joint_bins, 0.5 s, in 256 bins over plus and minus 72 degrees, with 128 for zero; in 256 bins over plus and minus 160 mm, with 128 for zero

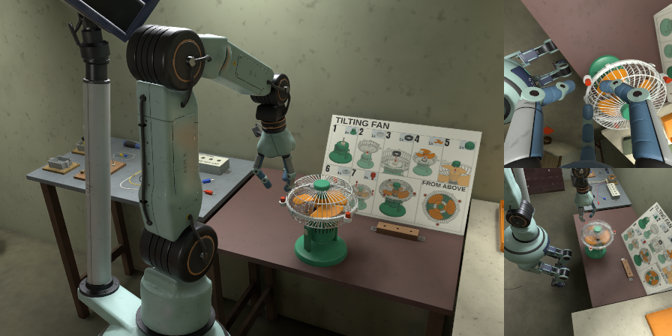R joints -6 -14 123 -5 56 57, 323 18 224, 7 -5 -100, 66 -74 8, 43, tips 0 -31 147, 25 14 147, -25 14 146. Torso joints 130. Base. Camera -505 -633 797, 66 60 -45, 65 -76 -5

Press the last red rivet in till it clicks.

135 110 130 130 110 120 144 128 124 128 132 130 128 125 130 128 128 128 128 128
